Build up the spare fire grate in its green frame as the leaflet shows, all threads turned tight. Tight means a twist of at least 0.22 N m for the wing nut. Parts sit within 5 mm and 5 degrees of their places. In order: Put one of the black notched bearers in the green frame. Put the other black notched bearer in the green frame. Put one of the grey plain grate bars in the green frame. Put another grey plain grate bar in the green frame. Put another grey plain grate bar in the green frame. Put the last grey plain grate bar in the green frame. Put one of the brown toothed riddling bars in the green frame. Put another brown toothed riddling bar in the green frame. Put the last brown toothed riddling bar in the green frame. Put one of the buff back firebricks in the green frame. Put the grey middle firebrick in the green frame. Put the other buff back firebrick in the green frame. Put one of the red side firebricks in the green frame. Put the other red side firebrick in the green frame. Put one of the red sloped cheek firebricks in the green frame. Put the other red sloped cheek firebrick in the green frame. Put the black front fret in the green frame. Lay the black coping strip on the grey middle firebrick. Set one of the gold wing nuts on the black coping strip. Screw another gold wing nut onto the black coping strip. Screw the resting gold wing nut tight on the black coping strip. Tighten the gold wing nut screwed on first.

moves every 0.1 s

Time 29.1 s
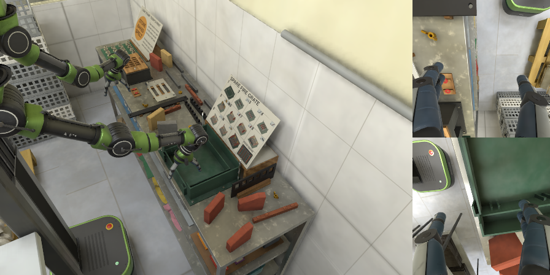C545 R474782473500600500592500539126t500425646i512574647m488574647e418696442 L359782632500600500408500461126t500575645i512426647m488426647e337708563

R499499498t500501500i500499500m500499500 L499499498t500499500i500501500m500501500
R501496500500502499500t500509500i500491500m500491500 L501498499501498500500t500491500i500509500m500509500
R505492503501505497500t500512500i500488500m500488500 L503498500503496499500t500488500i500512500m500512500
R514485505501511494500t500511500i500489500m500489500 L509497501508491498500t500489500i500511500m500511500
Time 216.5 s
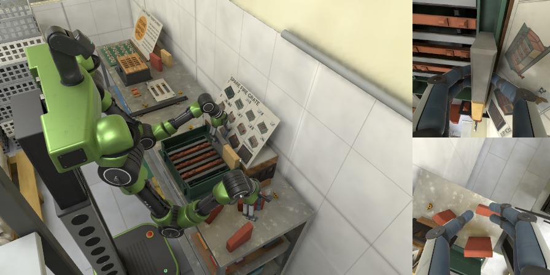C545 R548751402526595484448500415028t500477645i512522646m488522646e467762397 L518777525505597476588507547026t500522645i512479647m488479647e424757508

Lt500503500i500497500m500497500
L499501500t500503499i500497499m500496499
Lt500503500i500497500m500497500
Lt500502500i500497500m500497500
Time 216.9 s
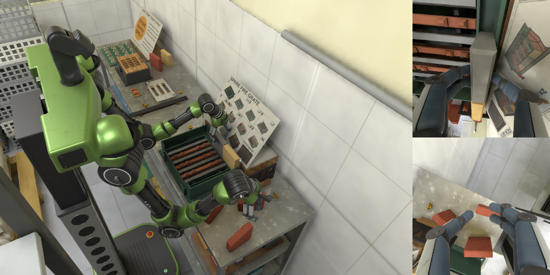C545 R548751402526595484448500415028t500477645i512522646m488522646e467762397 L518778525505597476588507547032t500525645i512476647m488476646e424757508

hold
Lt500501500i500498500
Lt500501501m500499500
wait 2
L499495500
L499487500
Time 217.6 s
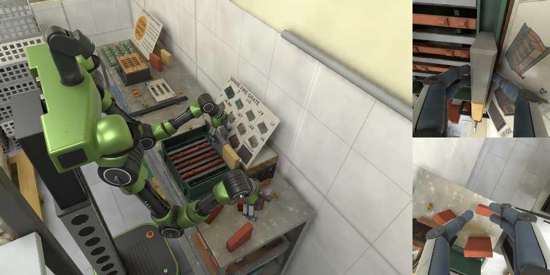C545 R548751402526595484448500415028t500477645i512522646m488522646e467762397 L518777525505597476588507547036t500527646i512474647m488474646e424757508

L499472501501500501500t500504500i500496500m500496500
L499455503
L499443510504499502500i500497500
L499439522508497504500
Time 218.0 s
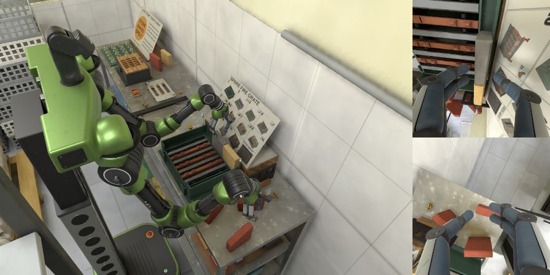C545 R548751402526595484448500415028t500477645i512522646m488522646e467762397 L518762527504598479588507548043t500531646i512470647m488470647e429754509

L499449533511495507500
L499465540514494509500
L499485537512494508500
L499499526509496505500
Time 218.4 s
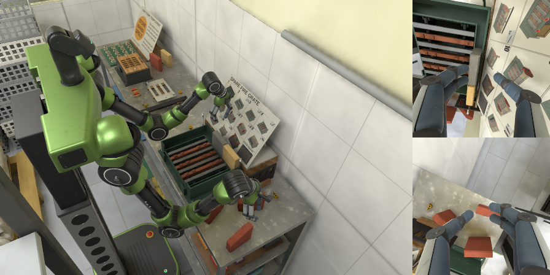C545 R548751402526595484448500415028t500477645i512522646m488522646e467762397 L518751540496600492583508555044t500531646i512470647m488470647e439746513

L498505514505498503500
L498505505
hold
hold
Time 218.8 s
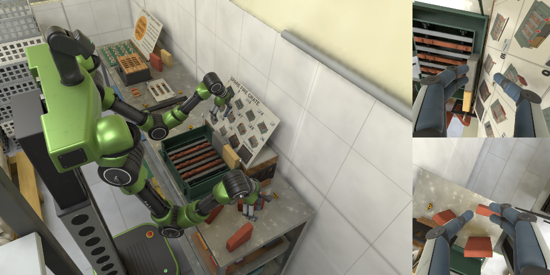C545 R548751402526595485448500415028t500477645i512522646m488522646e467762397 L518753542494600495583508556044t500531646i512470647m488470647e439746513

hold
hold
B500502500
B500507500
B500513500
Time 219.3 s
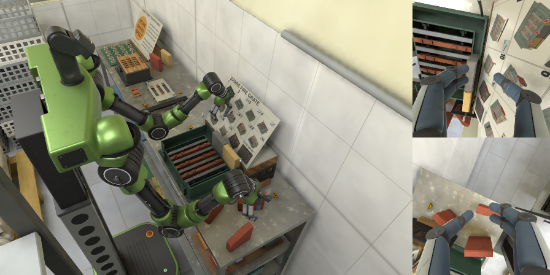C545 R547752403525595485448500415028t500477645i512522646m488522646e466762398 L517753543494600496583508556044t500531646i512470647m488470647e439746514

B500519500
B500525500
B500530500
B500535500
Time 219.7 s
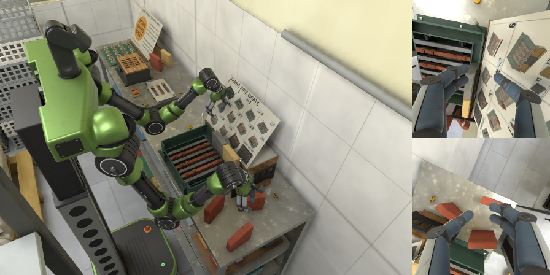C545 R542751413526595485448500415028t500477645i512522646m488522646e462762407 L512753553494600496583508556044t500531646i512470647m488470647e434746523

B500540501
B500545501
B500549500
B500553500
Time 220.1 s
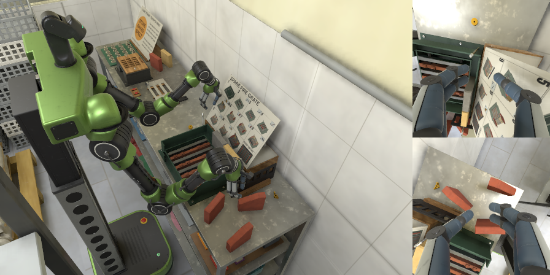C545 R533751429526595485448500415028t500477645i512522646m488522646e453762422 L503753569494600496583508556044t500531646i512470647m488470647e425746538

B500557501
B500561501
B500565501
B500568501
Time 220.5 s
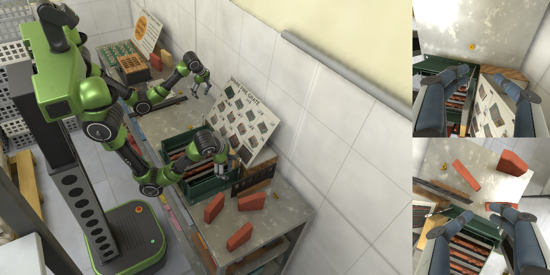C545 R520751452526595485448500415028t500477645i512522646m488522646e441762444 L490753592494600496583508556044t500531646i512470647m488470647e413746560

B500570501
B500572500
B500575500
B500576501
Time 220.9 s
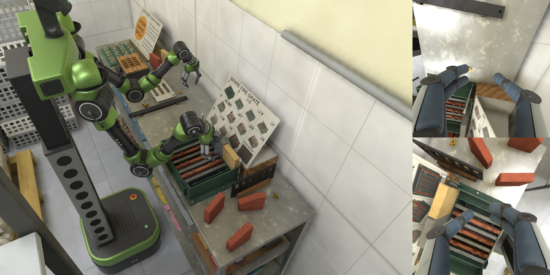C545 R506751479526595485448500415028t500477645i512522646m488522646e426762470 L475753619494600496582508556044t500531646i512470647m488470647e398746586

B500577501
B500578501
B500579501
B500579501
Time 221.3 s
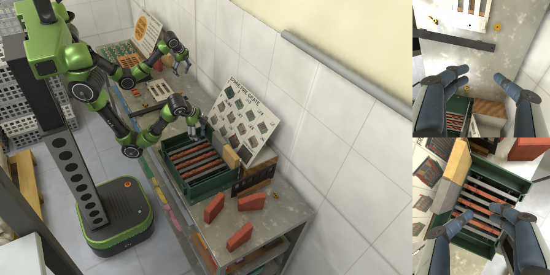C545 R490751508526595485448500414028t500477645i512522646m488522646e411762499 L459753648494600495582508556044t500531646i512470647m488470647e382746614

B500578501
B500577500
B500576501
B500575501
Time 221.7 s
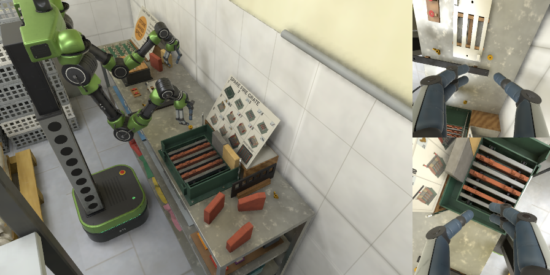C545 R474751536526595485449500414028t500477645i512522646m488522646e395762527 L443753676494600495582508556044t500531646i512470647m488470647e366746642

B500572501
B500570500
B500567500
B500564501
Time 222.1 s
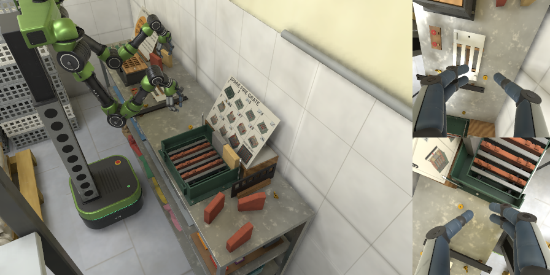C545 R460751561526595485449500414028t500477645i512522646m488522646e381762552 L428753701494600495582508557044t500531646i512470647m488470647e352746668

B500560501
B500557501
B500553500
B500548500
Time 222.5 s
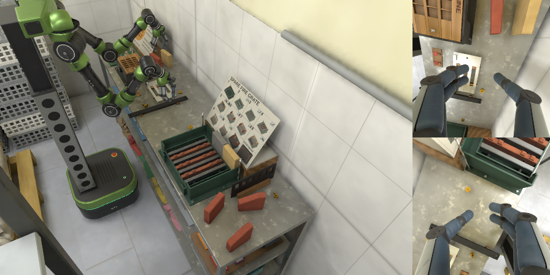C545 R449751581526595485449500414028t500477645i512522646m488522646e369762573 L417753721494600495582508557044t500531646i512470647m488470647e340746689

B500543500
B500539501
B500534501
B500529500
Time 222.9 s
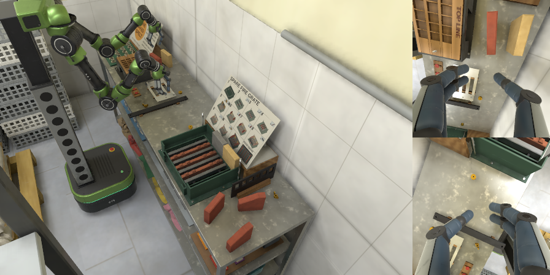C545 R441751595526595485449500414028t500477645i512522646m488522646e361762587 L409753735494600495582508557044t500531646i512470647m488470647e331746703

B500523500
B500518500
B500512500
B500507500
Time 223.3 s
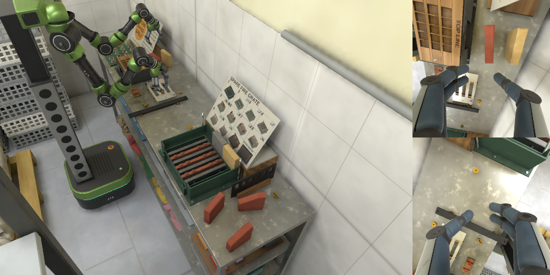C545 R438751601526595485449500414028t500477645i512522646m488522646e357762594 L405753740494600495582508557044t500531646i512470647m488470647e327746710

hold
hold
hold
hold
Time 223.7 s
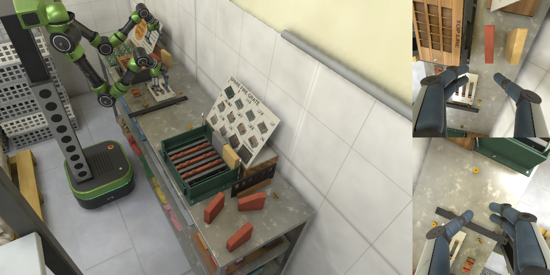C545 R438751601526595485449500414028t500477645i512522646m488522646e357762595 L405753740494600495582508557044t500531646i512470647m488470647e327746710

hold
hold
L503501507501499501500
L509503514503498502500
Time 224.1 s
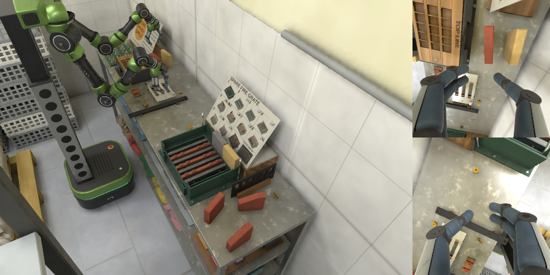C545 R438751601526595485449500414028t500477645i512522646m488522646e357762595 L406753742493600496582508557044t500531646i512470647m488470647e327746711

L519508528506496503500
L526513538509495505500
L529520543511495506500
L528526541511497506500
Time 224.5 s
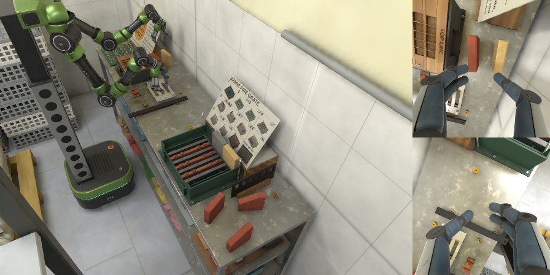C545 R438751601526595485449500414028t500477645i512522646m488522646e357762595 L415758754487599505578507562044t500531646i512470647m488470647e333739714

L522529533510500506500
L516530525508501505500
L510530517506501503500
L506530511504501502500
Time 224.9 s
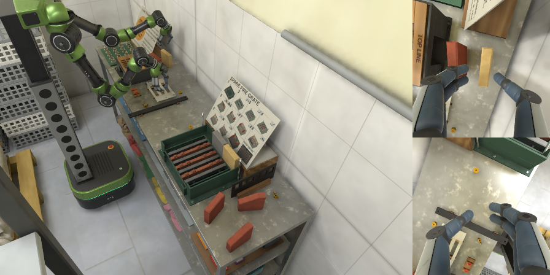C545 R438751601526595485449500414028t500477645i512522646m488522646e357762595 L420769763480597513578507563044t500531646i512470647m488470647e338734716

L503527506
L501523502
L499517501
L498511500
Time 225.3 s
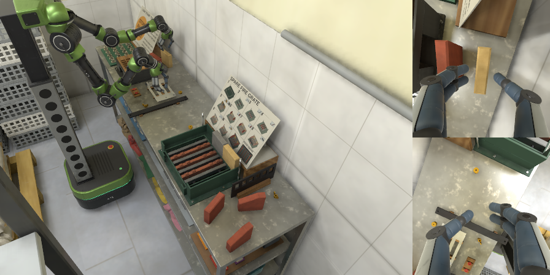C545 R438751601526595485449500414028t500477645i512522646m488522646e357762595 L421777764480597515578507562044t500531646i512470647m488470647e338734716

hold
L499502500
L499500500
hold
